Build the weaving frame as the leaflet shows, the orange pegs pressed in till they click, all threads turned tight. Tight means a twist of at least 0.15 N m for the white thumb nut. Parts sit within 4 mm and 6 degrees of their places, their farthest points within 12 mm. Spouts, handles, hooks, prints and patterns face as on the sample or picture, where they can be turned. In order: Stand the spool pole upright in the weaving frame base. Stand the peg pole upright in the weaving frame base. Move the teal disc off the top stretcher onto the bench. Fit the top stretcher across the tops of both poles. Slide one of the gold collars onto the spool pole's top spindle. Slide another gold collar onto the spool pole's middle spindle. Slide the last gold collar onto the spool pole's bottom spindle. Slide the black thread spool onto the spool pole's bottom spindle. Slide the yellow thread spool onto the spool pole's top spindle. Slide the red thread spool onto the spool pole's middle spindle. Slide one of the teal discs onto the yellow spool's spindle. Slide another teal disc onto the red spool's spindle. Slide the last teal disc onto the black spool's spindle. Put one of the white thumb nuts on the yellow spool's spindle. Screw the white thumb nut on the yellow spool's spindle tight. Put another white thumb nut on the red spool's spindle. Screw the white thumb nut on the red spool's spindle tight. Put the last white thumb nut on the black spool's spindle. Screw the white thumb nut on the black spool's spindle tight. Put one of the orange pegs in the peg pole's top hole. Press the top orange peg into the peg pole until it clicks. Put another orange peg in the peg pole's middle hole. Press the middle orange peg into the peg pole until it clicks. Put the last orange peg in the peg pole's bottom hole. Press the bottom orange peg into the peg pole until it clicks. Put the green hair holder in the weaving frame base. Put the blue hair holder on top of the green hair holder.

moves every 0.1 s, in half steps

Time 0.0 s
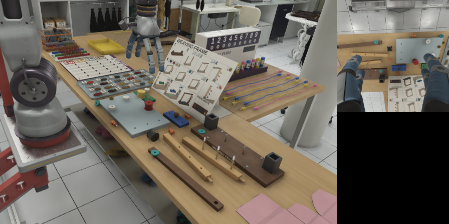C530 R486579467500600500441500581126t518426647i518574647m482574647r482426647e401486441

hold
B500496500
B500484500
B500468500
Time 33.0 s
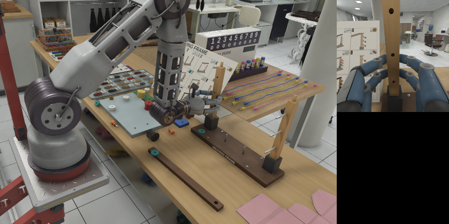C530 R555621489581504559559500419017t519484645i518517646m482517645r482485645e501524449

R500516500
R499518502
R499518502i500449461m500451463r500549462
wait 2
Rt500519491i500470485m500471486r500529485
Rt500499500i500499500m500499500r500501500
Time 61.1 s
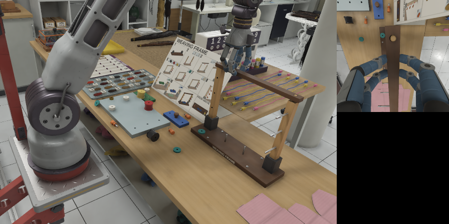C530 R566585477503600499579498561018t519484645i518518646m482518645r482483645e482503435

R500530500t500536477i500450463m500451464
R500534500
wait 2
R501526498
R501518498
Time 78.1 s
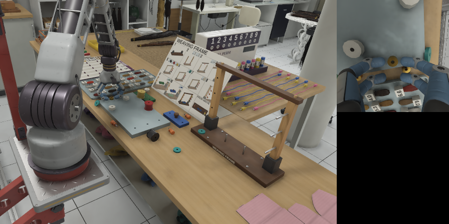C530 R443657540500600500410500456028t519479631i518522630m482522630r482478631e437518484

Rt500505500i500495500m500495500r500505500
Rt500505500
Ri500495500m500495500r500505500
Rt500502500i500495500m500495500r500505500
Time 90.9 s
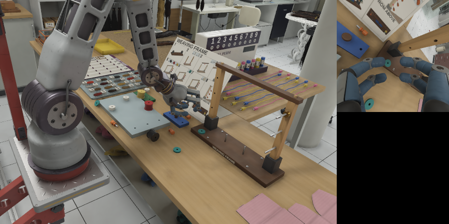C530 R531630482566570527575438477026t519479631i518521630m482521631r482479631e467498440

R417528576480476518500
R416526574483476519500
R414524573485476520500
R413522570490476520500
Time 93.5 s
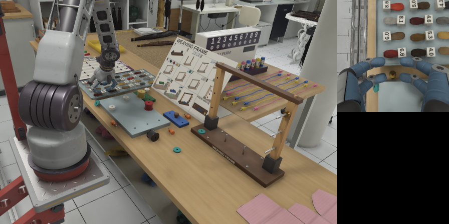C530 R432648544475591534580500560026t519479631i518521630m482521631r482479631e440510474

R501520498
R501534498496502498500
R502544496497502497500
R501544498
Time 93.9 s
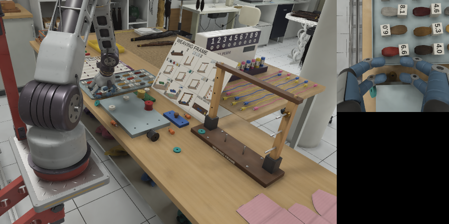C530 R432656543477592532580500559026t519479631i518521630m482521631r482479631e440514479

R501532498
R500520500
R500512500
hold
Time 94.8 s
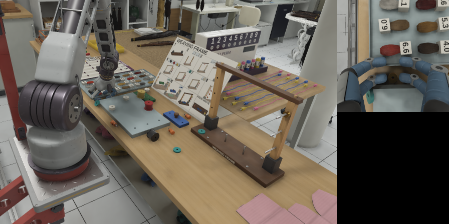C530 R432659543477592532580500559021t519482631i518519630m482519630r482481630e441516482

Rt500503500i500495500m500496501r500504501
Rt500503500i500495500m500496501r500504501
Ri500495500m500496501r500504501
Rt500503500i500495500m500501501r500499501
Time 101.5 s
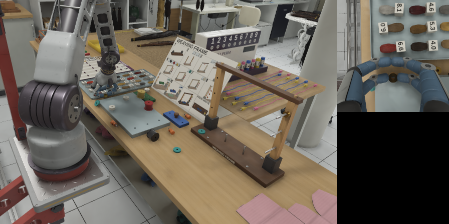C530 R436651542481593532581497558000t519491630i518504631m482516630r482484630e441512476

R577470475502510479500
R594480467504512476500
R602484462504512474500
R606488457502512473500
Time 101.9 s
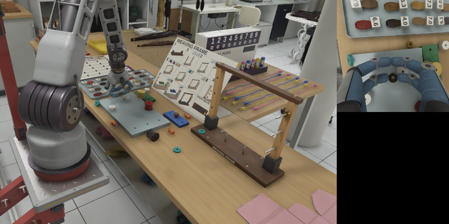C530 R457647535500593535584481551000t519491630i518504631m482516630r482484630e445506468

R605486454503514471500
R605486450503514471500
R607486444501514470500
R609488439501516470500
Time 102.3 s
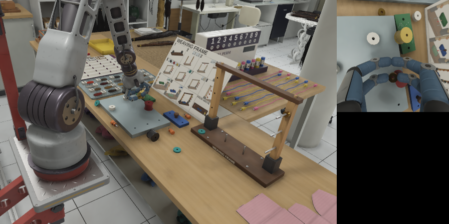C530 R480643524523590536583462542000t519491630i518504631m482516630r482484630e450502461

R609486434501516470500
R606484431501516470500
R604482430502516473500
R604480430504516474500
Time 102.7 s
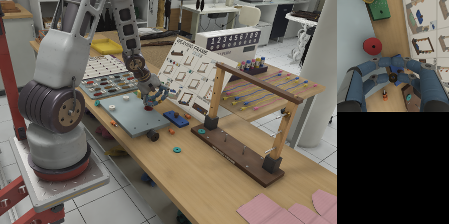C530 R503639510544583535578446532000t519491630i518504631m482516630r482483630e456500455

R603480428507516473500
R602480425509516473500
R600478424512516475500
R599476422514516477500
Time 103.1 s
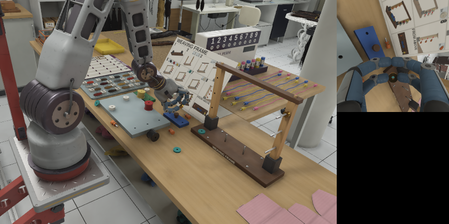C530 R525633494562570535569430519000t519491630i518504631m482516630r482483630e464500448

R595476420515516478500
R594476418520514478500
R593478415524514479500
R589478409527512481500
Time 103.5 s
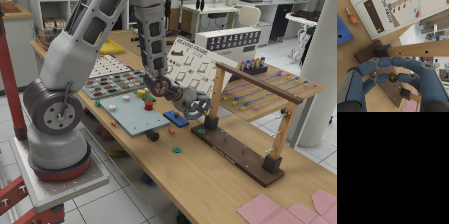C530 R546628476575555538559419500000t519491630i518504631m482516630r482483630e476502440

R585478407532512481500
R581480403535510482500
R578482400539506484500
R572484393545504484500
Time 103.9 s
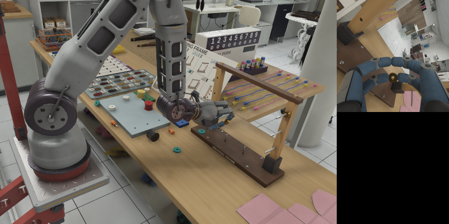C530 R563622456582533546549417473000t519491630i518504631m482516630r482483630e492507425

R564488390551500486500
R557492387555494486500
R548494383561488484500
R537498383561482484500
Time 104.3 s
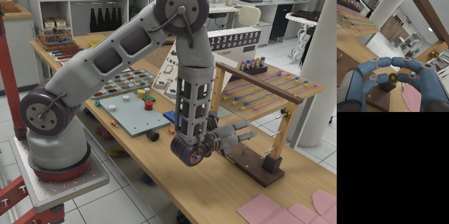C530 R575620432581502558543431442000t519491630i518504631m482516630r482483630e510522400

R527500386559476483500
R518504393553472481500
R508508406544470481500
R502506438528476485500
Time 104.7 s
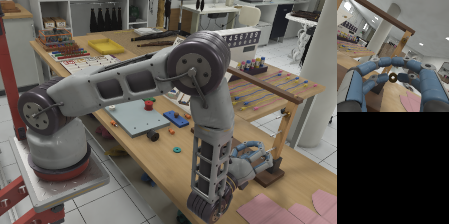C530 R577619411567470568549450429000t519491630i518504631m482516630r482484630e519543375

R500504468514486493500
R501502487506494496500
hold
R499500502
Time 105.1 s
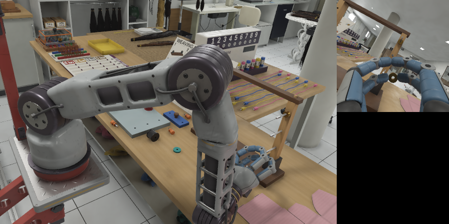C530 R577620408562465570551451429000t519491630i518504631m482516630r482484630e520549371

hold
hold
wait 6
R502492505
R504484512
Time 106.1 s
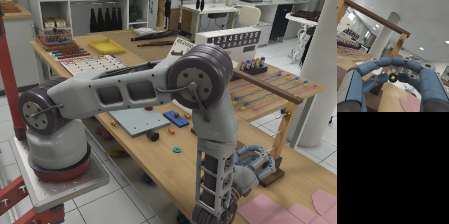C530 R577619408563465570551451429000t519491630i518504631m482516630r482484630e520548372

R507472525503498499500
R509464532503498497500
R512460535504498495500
R512464533502498494500
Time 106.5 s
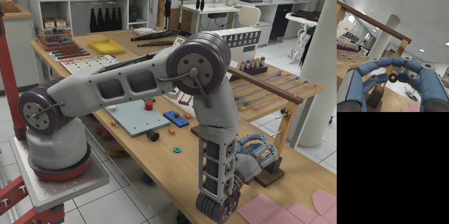C530 R579612415561462570551452429000t519491630i518504631m482516630r482484630e520543378

R516476528
R519488523
R519496517
R514498512
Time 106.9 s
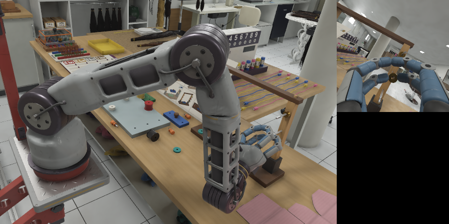C530 R583608420560461570551451429000t519491630i518504631m482516630r482484630e520541382

R513500510502500501500
R515500511
R520500515
R525502519
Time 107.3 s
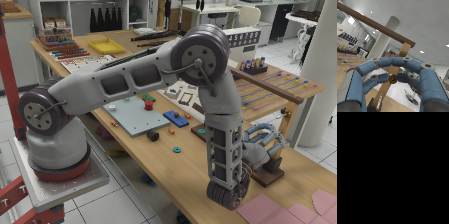C530 R586608422560461570551451429000t519491630i518504631m482515630r482484630e521542385

R528502520
R527502520
R527502520
R525500519
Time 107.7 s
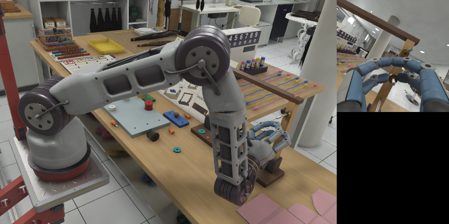C530 R592609426560461570551451429000t519491630i518504631m482516630r482484630e523544389

R520500515
R513500510
R507500505
hold
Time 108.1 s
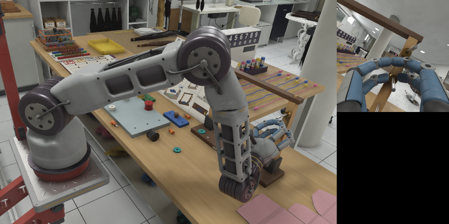C530 R595609429560461570551451429000t519491630i518504631m482516630r482484630e524544391

hold
hold
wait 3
Rt500499500i500502499m500500499r500500499
Rt500493500i500510500m500503500r500497500
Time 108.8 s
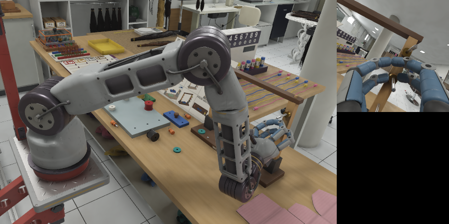C530 R595609429560461570551451429000t519490631i518505630m482516630r482484630e524544391

Rt500489500i500516500m500505500r500495500
Rt500490500m500505501r500496501
Ri500509500m500503501r500497501
hold
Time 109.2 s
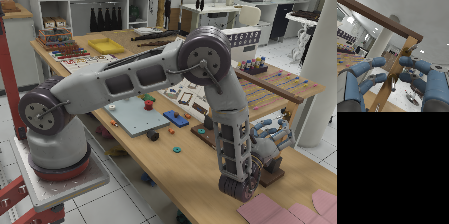C530 R595609429560461570551451429024t519480630i518520630m482521630r482480631e524544391

hold
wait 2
R497500497
R489500491
R473500480
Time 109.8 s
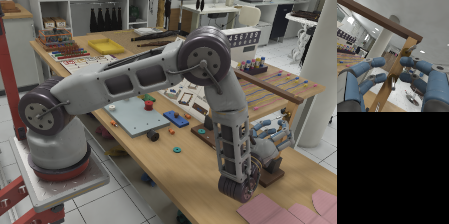C530 R594609428560461570551451429026t519479631i518521630m482521631r482479631e524544390

R462500471
R452500465498500499500
R447498465496500498500
R448494479489504500500
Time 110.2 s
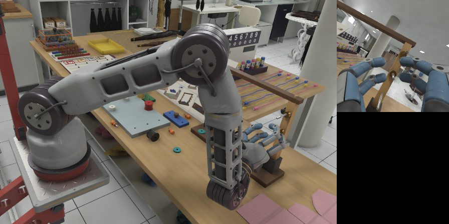C530 R584608421561462570551450429026t519479631i518521630m482521631r482479631e521541384

R451488499478510502500
R452482528461514499500
R454478550445516497500
R455478562438514494500
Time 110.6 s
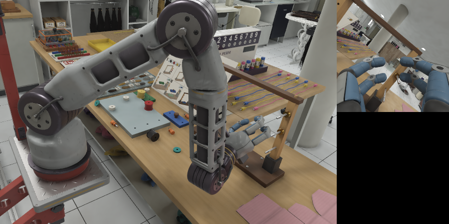C530 R574605426567481571543432441026t519479631i518521630m482521631r482479631e510525386

R455480563435508491500
R454484565434504488500
R452484565434500486500
R454488565435494484500
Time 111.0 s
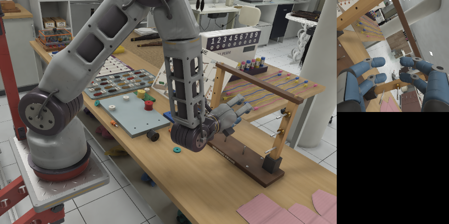C530 R564603440570509571534408479026t519479631i518521630m482521631r482479631e492506399

R455490563438490483500
R454494565439486481500
R451494566439482479500
R451496566439478479500
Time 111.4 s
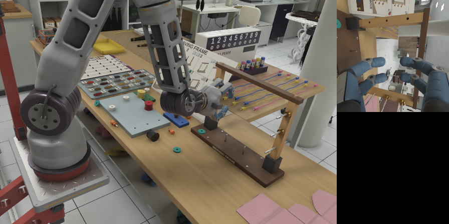C530 R554602454566532568519405525026t519479631i518521630m482521631r482479631e474495409

R451498566441476480500
R451502566443472481500
R449504566445470482500
R449506568445468482500
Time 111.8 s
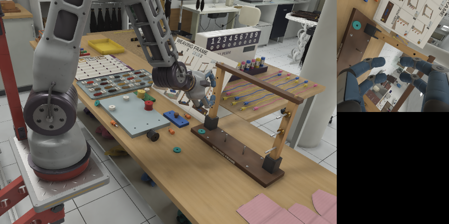C530 R543603468559550563496424565026t519479631i518521630m482521631r482479631e459490415

R446508569447464482500
R444510568449462483500
R444512568448460485500
R444514568449458488500
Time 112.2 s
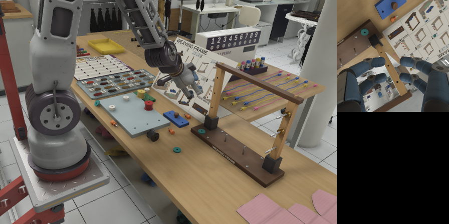C530 R531606482551567555467457584026t519479631i518521630m482521631r482479631e450488419

R444516568451456488500
R442520567453454489500
R442522567453456489500
R445524566453456487500
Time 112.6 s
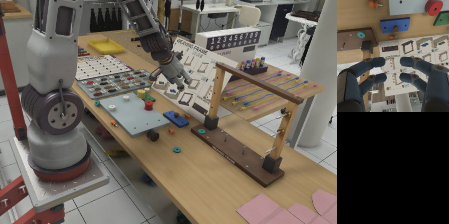C530 R518610496541580543437491577026t519479631i518521630m482521631r482479631e447489424

R445526566453454487500
R443526565451456488500
R443526565451456488500
R445528566451456488500
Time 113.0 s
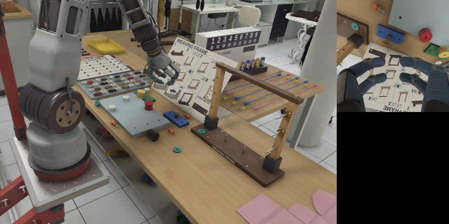C530 R506615509538589525416522549026t519479631i518521630m482521631r482479631e448491437

R444530563452456491500
R441534565451456493500
R440536566450458495500
R438538567447460498500
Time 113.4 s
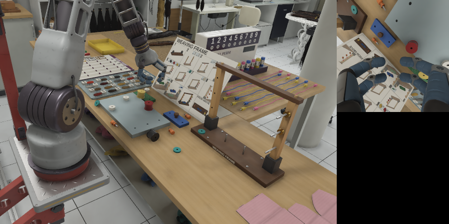C530 R494623523539592504408539508026t519479631i518521630m482521631r482479631e447499456

R436540567446460500500
R435546569447460502500
R433548570446460504500
R432552571447462508500
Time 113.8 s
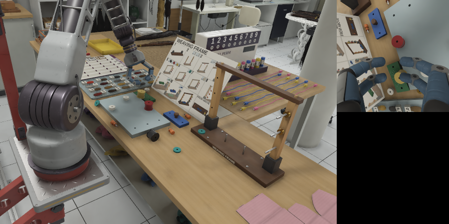C530 R480632537542588479412533465026t519479631i518521630m482521631r482479631e442514479

R430556571447464513500
R435556564451468514500
R441550554457474515500
R461534536471484512500
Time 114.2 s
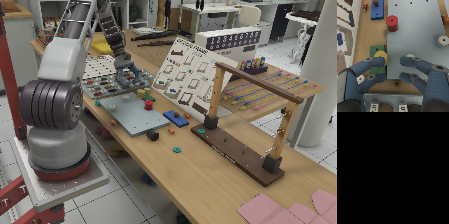C530 R466643550541581457422506438026t519479631i518521630m482521631r482479631e436538499

R479520520486492507500
R493506508497496503500
hold
R500498500500500500500
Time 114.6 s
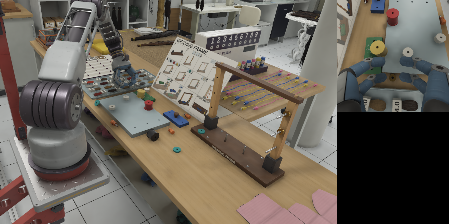C530 R463646552540579454425500434026t519479631i518521630m482521631r482479631e435544502

hold
hold
R501510503
R500520504
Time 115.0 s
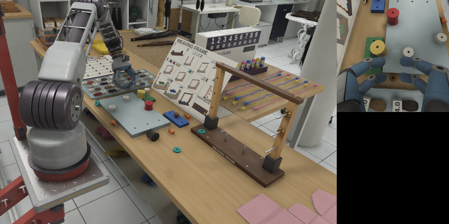C530 R463647552540579453425500434026t519479631i518521630m482521631r482479631e435544503

R500538506
R498548506501500498500
R498548504
R499536502
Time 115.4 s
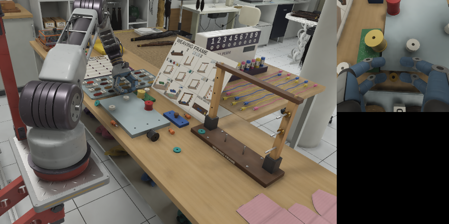C530 R463656553541579453425500434026t519479631i518521630m482521631r482479631e434551506

R502522501
R500512500
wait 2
Rt500503500i500498500m500499500r500501500
Rt500506500i500495500m500495500r500505500
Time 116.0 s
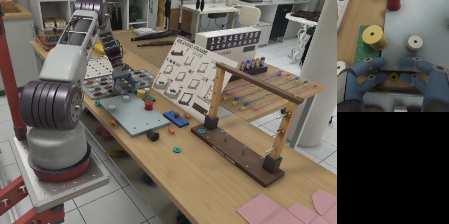C530 R463658553541579454425500434025t519480631i518521630m482521630r482479630e435552506

hold
Ri500495500
Rt500502500i500495500m500496501r500504501
Rt500502500i500495500m500496501r500504501
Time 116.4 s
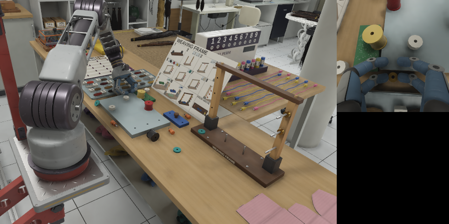C530 R463658554541579454425500434014t519485631i518515630m482517630r482483630e435552506

Rt500503500i500495500m500501500r500499500
Rt500503500i500495500m500501500r500499500
Rt500503500i500495500
Rt500504500i500495500m500501501
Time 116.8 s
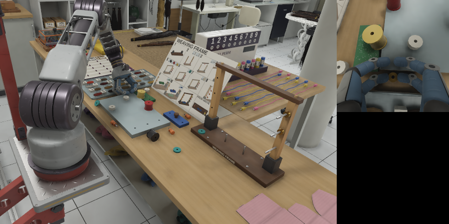C530 R463658554541579454425500434004t519489631i518509631m482516630r482484630e435552506

Ri500495500
Rt500504500
Rt500503500
Rt500504500
Rt500500499i500498499m500499500r500501500
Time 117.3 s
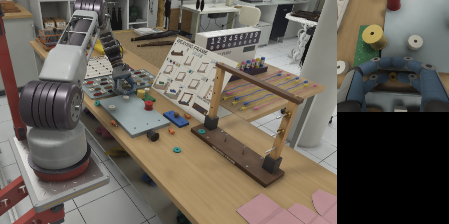C530 R463658554541579454425501434000t519493632i518506631m482516630r482484630e435552506

Ri500496498m500498500r500502500
Rt500500498
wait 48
R501502498
R501498498
R501488498
R501474498r500502499
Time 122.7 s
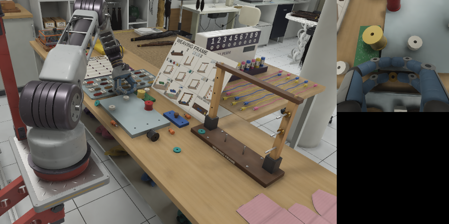C530 R463657553541579454425500434000t519491630i518504631m482516630r482484631e435552506

R502452490499504502500
R505434478498508506500
R510420454497514512500
R516418435497522518500
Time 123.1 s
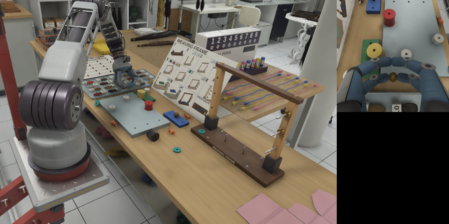C530 R464644548534580451421496439000t519491630i518504631m482516630r482484630e437541501

R521416422496528520500
R524420415497532523500
R526420411498536525500
R530424411498538525500
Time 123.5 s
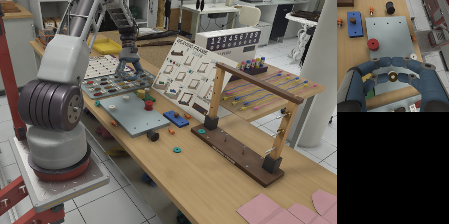C530 R468627530509583445411482458000t519491630i518504631m482516630r482484630e447523487

R533426410500542526500
R535428409502544527500
R539432406506548528500
R541436405505550530500
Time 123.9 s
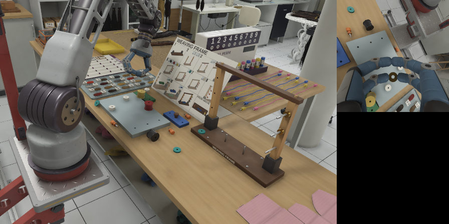C530 R474611510475583450407464488000t519491630i518504631m482516630r482484630e458509468

R543440405508552529500
R546448409509554530500
R547454411510556528500
R547462418510556528500
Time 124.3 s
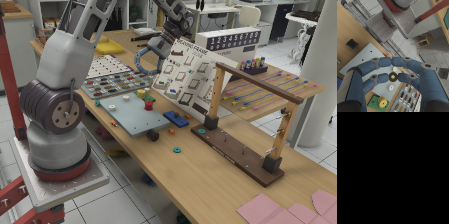C530 R483600491441576473419445521000t519491630i518504631m482516630r482484630e467501448

R546466419512556529500
R547474422513556527500i500498498
R546478426514556525500
R547484428515556526500
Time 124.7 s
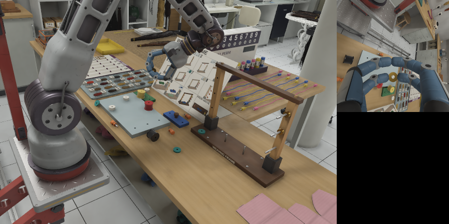C530 R492593476423563510446428544000t519491630i518504630m482516630r482484630e473498432

R549488429515554526500
R550492432517554527500i500498499
R549498434518554525500
R551502434520554525500
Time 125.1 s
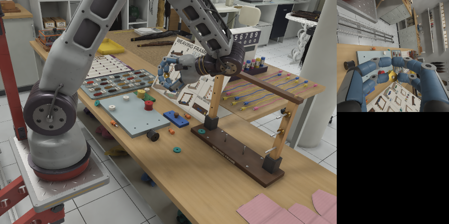C530 R503591462425544549482415549000t519492630i518505630m482516630r482484630e481499417

R552506437522554524500
R556512437522554524500
R560516438523554522500
R564520438526554521500
